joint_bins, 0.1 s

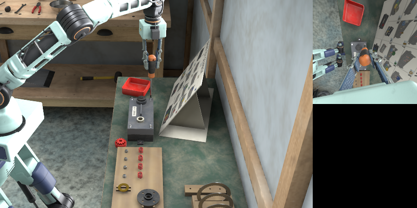R joints -18 48 51 60 -35 87 -57, 479 405 246, 0 -1 -100, 88 47 0, 32. Torso joints 367. Base. Camera 799 -1054 1051, -16 81 -56, 98 22 3

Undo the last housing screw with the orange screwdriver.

125 124 119 130 135 125 169 0 128 128 128 128
